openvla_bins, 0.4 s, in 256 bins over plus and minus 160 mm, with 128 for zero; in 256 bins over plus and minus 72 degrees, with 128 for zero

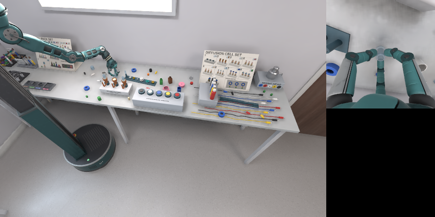R -456 -327 1487, 3 62 78, -90 -32 29, 20, tips 0 -18 152, 16 9 153, -16 9 153. Base. Camera 986, -3 -62 -79

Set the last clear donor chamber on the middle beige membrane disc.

128 128 128 128 128 128 3 128 132 126 122 125 124 133 125 124 128 128 128
